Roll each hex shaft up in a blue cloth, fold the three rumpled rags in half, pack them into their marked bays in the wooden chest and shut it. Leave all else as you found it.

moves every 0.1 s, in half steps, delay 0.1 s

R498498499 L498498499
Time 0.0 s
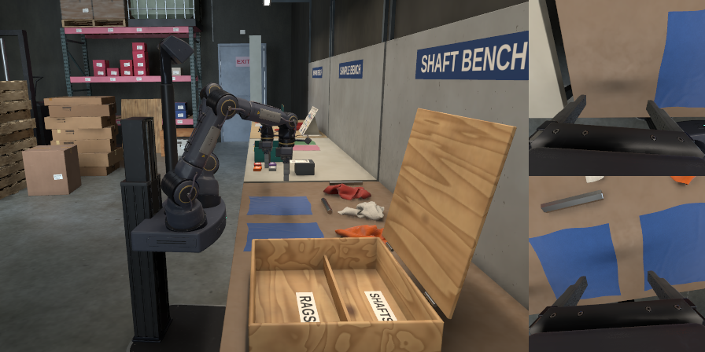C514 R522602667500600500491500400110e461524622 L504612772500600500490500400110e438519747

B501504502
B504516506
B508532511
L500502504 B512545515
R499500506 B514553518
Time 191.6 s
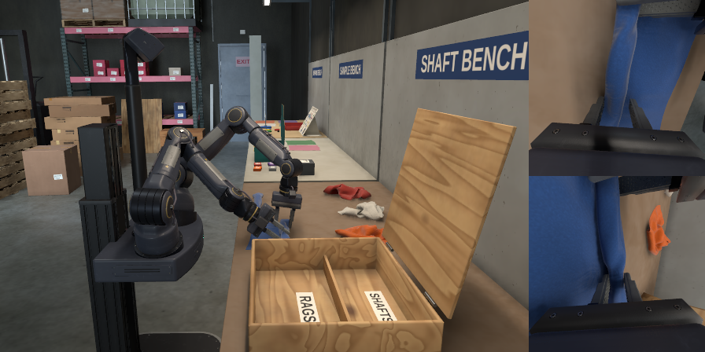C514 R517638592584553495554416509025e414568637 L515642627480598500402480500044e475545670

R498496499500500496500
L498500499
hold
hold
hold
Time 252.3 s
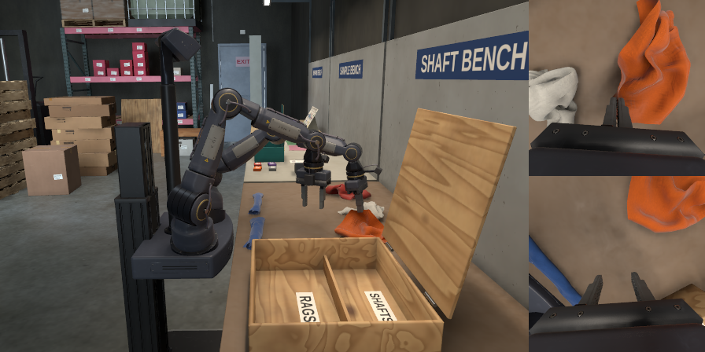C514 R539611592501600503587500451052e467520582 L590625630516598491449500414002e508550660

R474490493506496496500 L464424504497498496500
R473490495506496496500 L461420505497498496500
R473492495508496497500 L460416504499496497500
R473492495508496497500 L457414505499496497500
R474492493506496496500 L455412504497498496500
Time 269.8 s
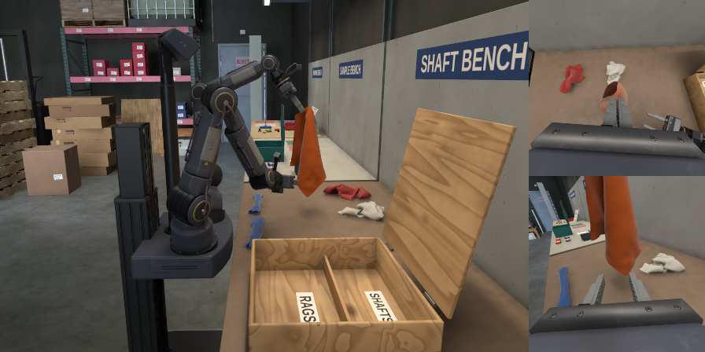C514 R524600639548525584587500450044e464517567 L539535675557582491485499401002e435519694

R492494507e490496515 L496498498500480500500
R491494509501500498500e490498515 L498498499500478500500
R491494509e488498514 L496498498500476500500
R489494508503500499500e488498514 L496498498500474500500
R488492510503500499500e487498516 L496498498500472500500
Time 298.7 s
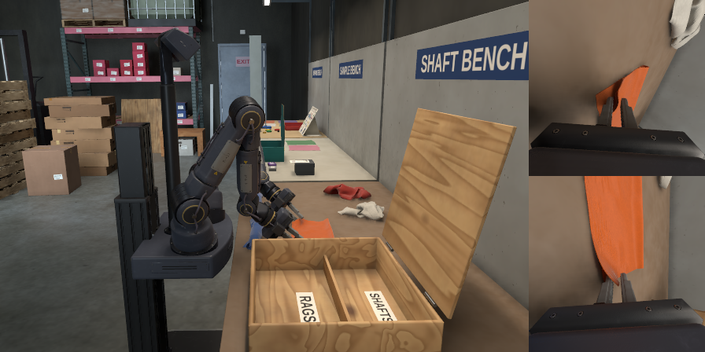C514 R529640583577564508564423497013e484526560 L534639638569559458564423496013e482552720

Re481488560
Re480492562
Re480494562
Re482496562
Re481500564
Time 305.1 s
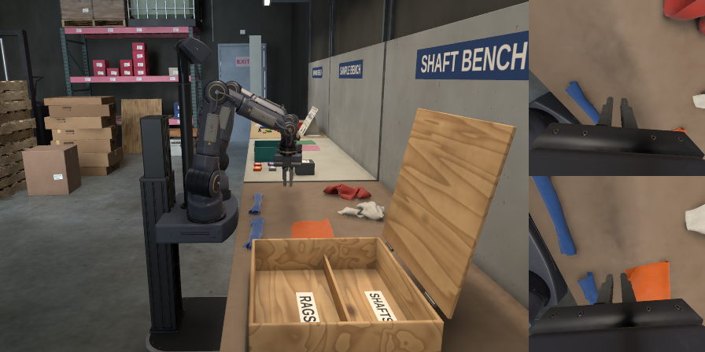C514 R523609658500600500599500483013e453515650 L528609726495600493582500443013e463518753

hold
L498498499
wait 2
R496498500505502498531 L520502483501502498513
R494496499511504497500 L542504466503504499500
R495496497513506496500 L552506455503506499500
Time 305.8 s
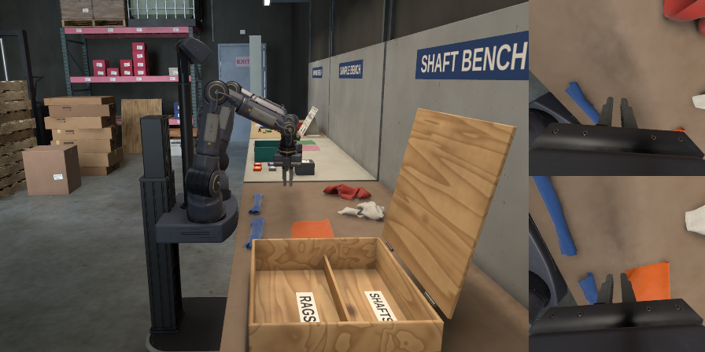C514 R522609659501600502598500482013e452514647 L530609724496600493582500442013e467518750

R494494499513506496500 L551506454504506497500
R491494500513506497500 L549508458502504496500
R491494500514506498500 L549510458502504496500
R494494499515506497500 L549512458502506496500
R495494497513506496500 L550514456504506497500
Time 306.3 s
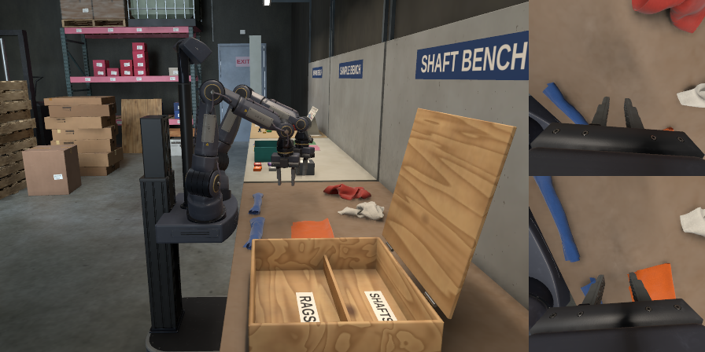C514 R521608659504599514597499477044e449513639 L544612713497600496579500439026e480523740

R492492498513506496500 L547514457504506497500
R494492499513504497500 L546514458502504496500
R492494498513504497500 L547516457502504496500
R494494499513506496500 L547516457502506496500
R494492499515506497500 L545518456502506496500
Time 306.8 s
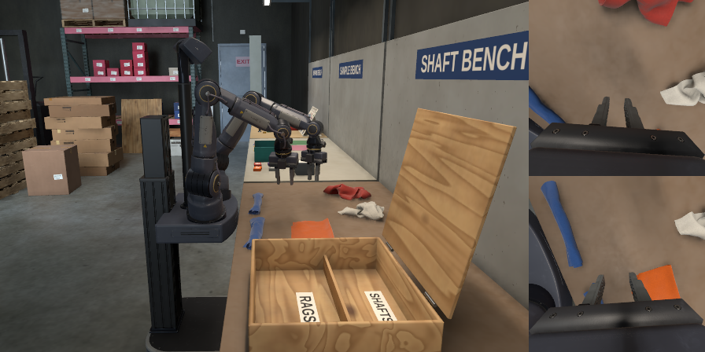C514 R520606658508596526596499472044e446513629 L557616701499600499576500435026e491531730

R492492498515506497500 L544518457502506496500
R495492497516506495500 L543520459
R494490499520508492500 L542520458501504498500
R494490499522508491500 L542524458
R495490497522508491500 L540526457500504500500
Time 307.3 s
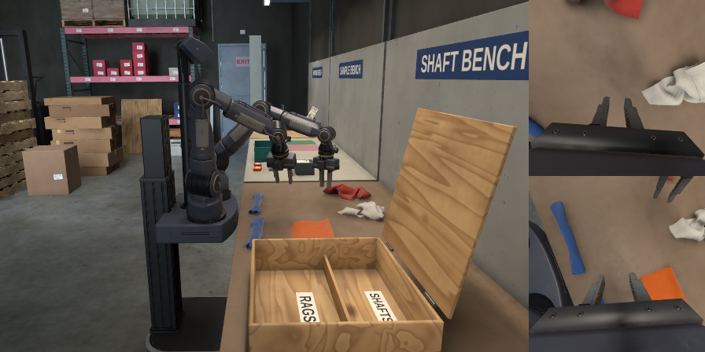C514 R519604657515590540594500466044e442515616 L569622690500600500573500432026e501542720

R495490497522508491500 L542528458
R495490497522508491500 L540530457498504499500
R495488497522508491500 L540534457499504497500
R495488497521508490500e480530434 L536532460501504498500
R494492499512506495500e487522455 L520520474
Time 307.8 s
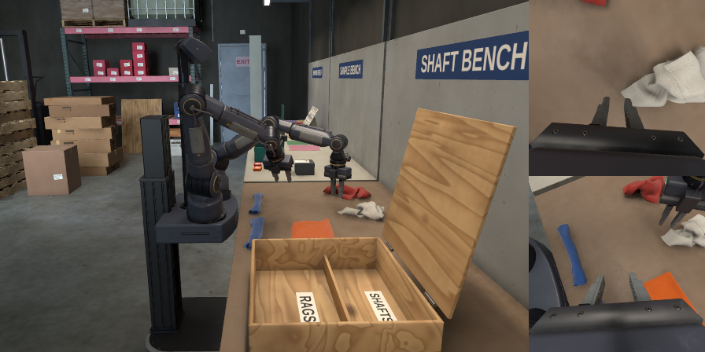C514 R518602656525579556591500459044e436522599 L580630679500600500571500430026e510560711

Re496510482
R496498503500500500500 L498498504498500499500
hold
L499498502
hold
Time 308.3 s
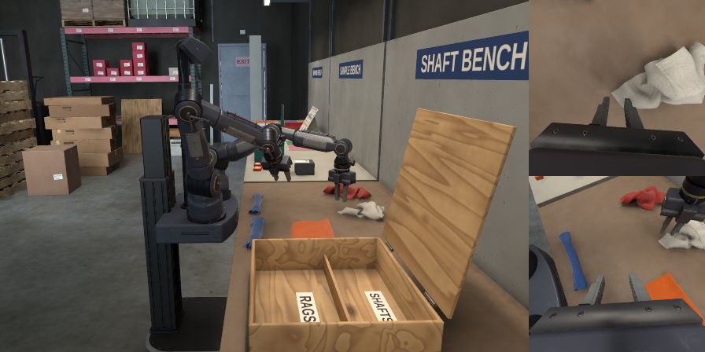C514 R518602656527576558591500458044e435523596 L581632677500600500571500429026e511562710

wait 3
R498498504 L498498504
R497496505 L499496506
hold
R496498503
hold
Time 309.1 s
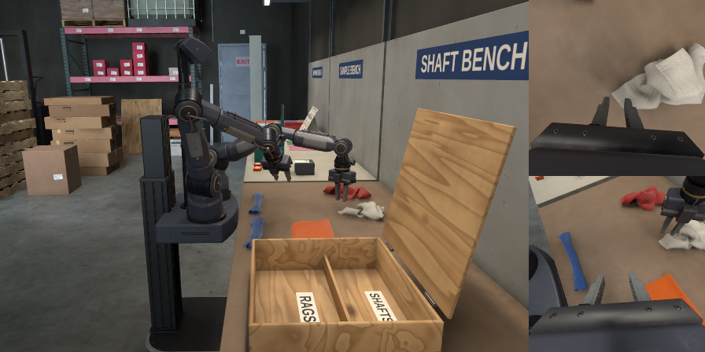C514 R518602656527577558591500458044e436523597 L582631677500600500571500429026e511562710

hold
L498514495
L499530488
L501534489
L501530494
L499524497
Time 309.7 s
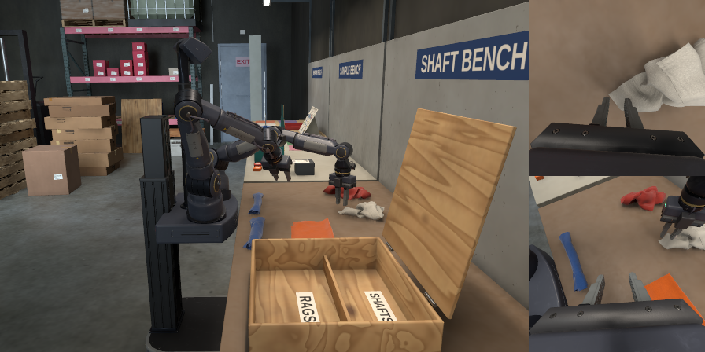C514 R518602656527577558591500458044e436523597 L582637675500600500571500429026e512566708

L498524499
L500518500
L499516502
hold
hold
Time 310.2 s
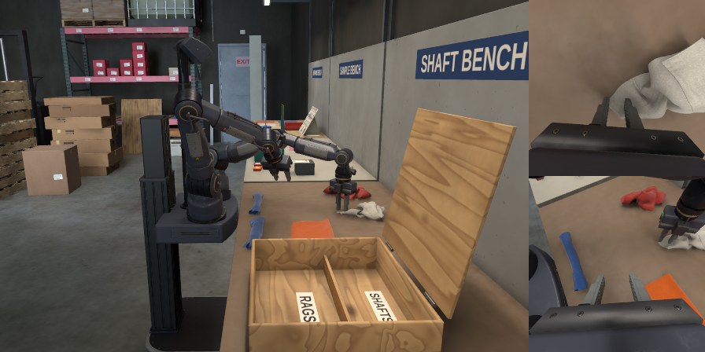C514 R518602656527577558591500458044e436523597 L582643675500600500571500429026e513568708

L497498501
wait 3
L499500502
L499502502
L499506502
L497506501
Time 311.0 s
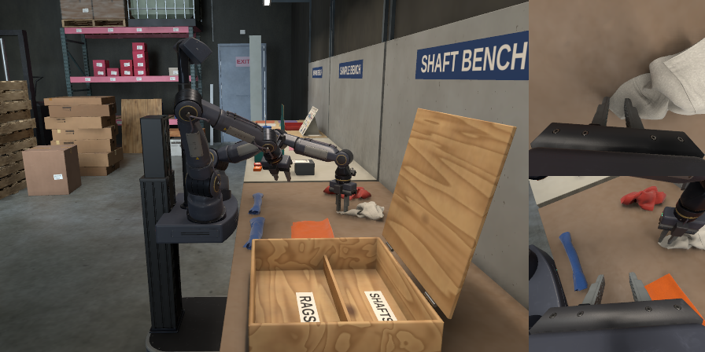C514 R518602656527577558591500458044e436523597 L582643675500600500571500429026e513569708

L496506503
L496504503
hold
L497506501
hold
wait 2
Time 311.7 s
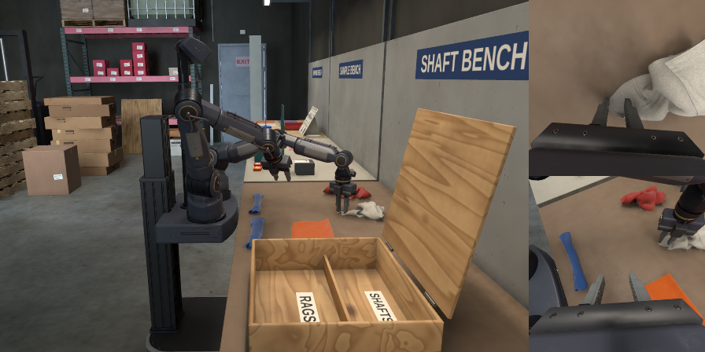C514 R518602657527577558591500458044e436523597 L582644674500600500571500429026e513569708

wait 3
L496504503500500500492
hold
hold
L496506503502500501492
hold
L496506503500502500494
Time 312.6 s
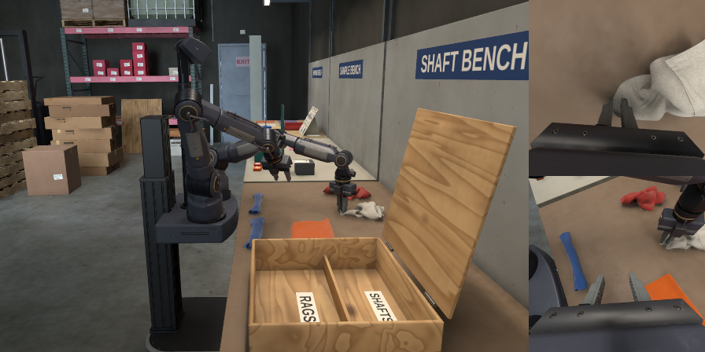C514 R518602656527577558591500458044e436523597 L582644674501600500571499429013e513568708

hold
L496504503501500503497
hold
L496506503
hold
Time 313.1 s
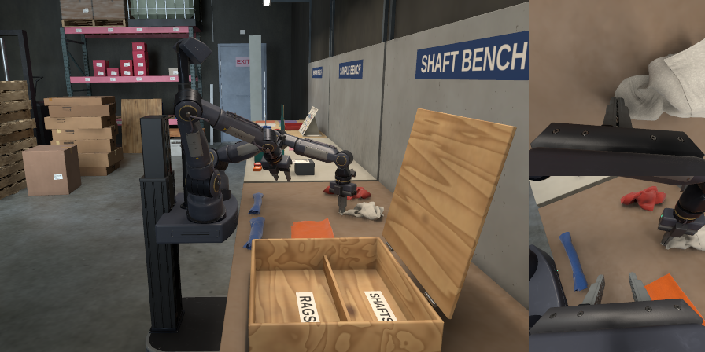C514 R518601656527577558591500458044e436523597 L582644674500600500570500429001e513569708

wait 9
R499496506503500499500 L495488504503500499500
R499494511505498498500 L495472506
R497494514506498496500 L492456507502500496500
R497494514506498496500 L490452511502500496500
R498494517506498496500 L487448512504500497500
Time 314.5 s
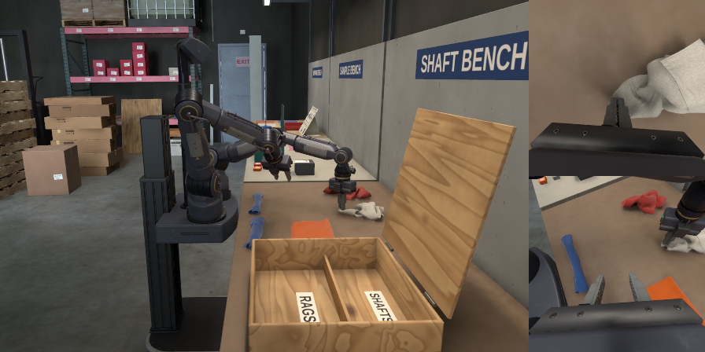C514 R518601658528574561591500459044e436523596 L581638675501600501570500429001e511563709

R501494516506498496500 L485448512505500498500
R500494518509498496500 L481442520505500494500
R500494518510496494500 L476438528505500494500
R499494520510494494500 L467434537507500495500
R501494521511494497500e514500498 L463432546508500493500
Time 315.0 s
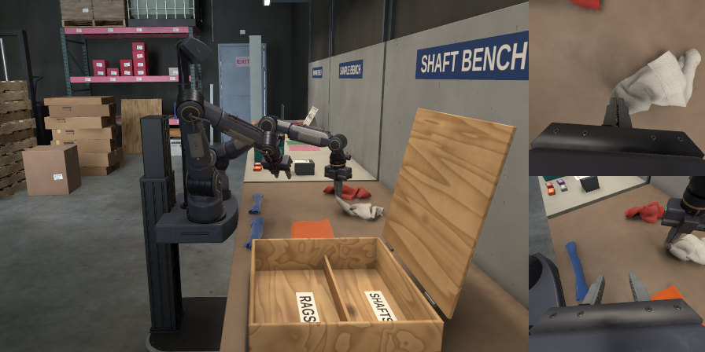C514 R519600663529568567592500461044e438523596 L577624680506600506570500429001e503548712

R501494521511496497500e517504493 L457430552508500493500
R500494522511496497500e517510484 L455428558507500495500
R500494522511496497500e520516474 L450428558507500495500
R502494523509494496500e523520469 L449430559507502495500
R502494523510494494500e524522467 L452432559507502495500
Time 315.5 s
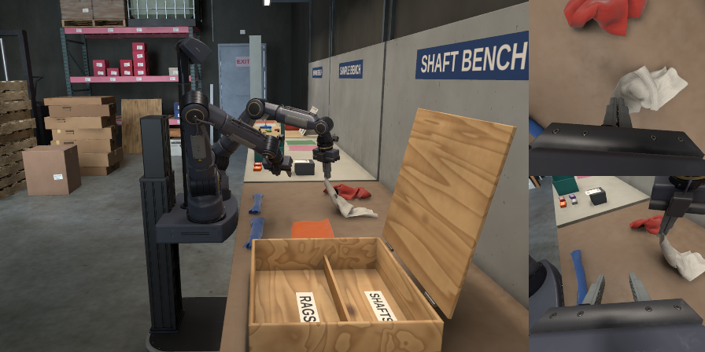C514 R519599668527560575594501465044e443526591 L566606694512599512570500428001e488530722

R502494523512496495500 L453432557508500493500
R502494523511496497500 L456438551508500493500
R502494523511494497500 L458442546505500494500
R503492524512494495500 L459446544507502495500
R502492526513494496500 L459448544507502495500
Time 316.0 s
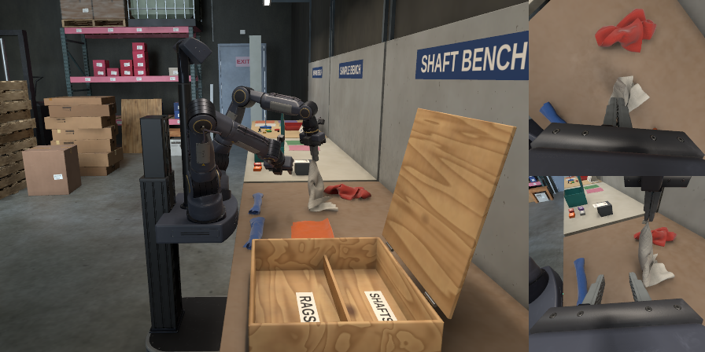C514 R520597674525551582595500470044e450533583 L555590707519597517569500428001e473520732

R502492526513492497500 L458452542508502493500
R503492529513492497500 L459454544506500492500
R504490527513492496500 L460456543505500494500
R502490526513492496500 L461454541507502495500
R503490524513492496500 L465454534507502495500
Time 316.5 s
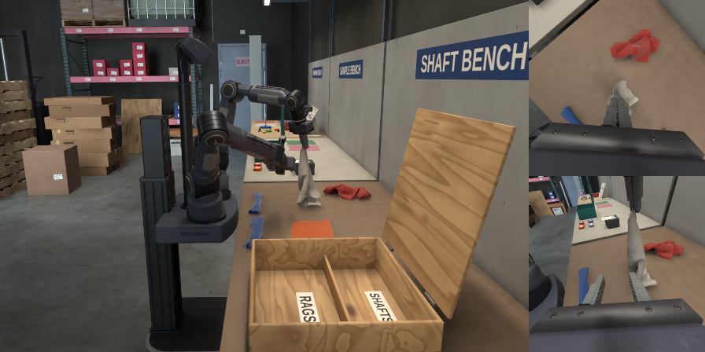C514 R522595681521540589597500477044e460543575 L545578718525594523568500427001e460515742

R503492524513494497500 L470456527508502493500
R502492521513494497500 L477456522506502492500
R500492518511494497500 L485456517505502494500
R502494514510494498500 L487454512505502494500
R503494513507496499500 L491456509505500494500
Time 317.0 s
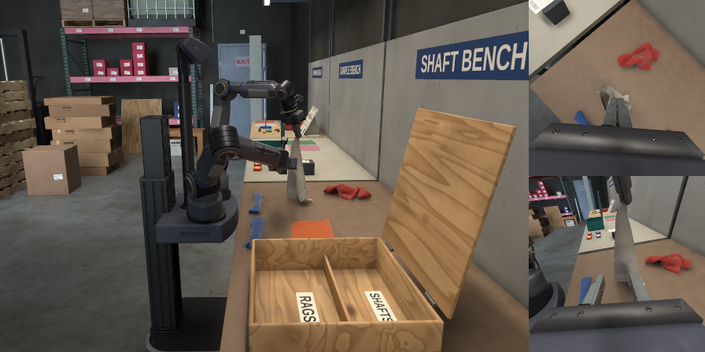C514 R523594686516530594599500483044e469552572 L539566724531591528566500425001e453515748

R503492513507496499500 L492456507505500494500
R501492512508496497500 L493456505505502494500
R502494510508496497500 L494458504507502495500
R501494507507496499500 L495458504505500496500
R499494506505498498500 L498462504505500496500
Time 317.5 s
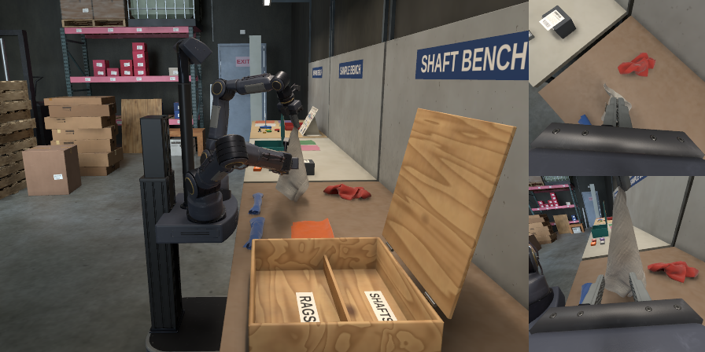C514 R524592689513523596599500487044e473558570 L538555725536588532566500425001e451514749

R499496506505498498500 L498464504505502496500
R500496504 L497466501
R501496503502498501500 L496468503502500496500
R500496504502498501500 L496468503502500496500
R499496506503498499500 L497470501
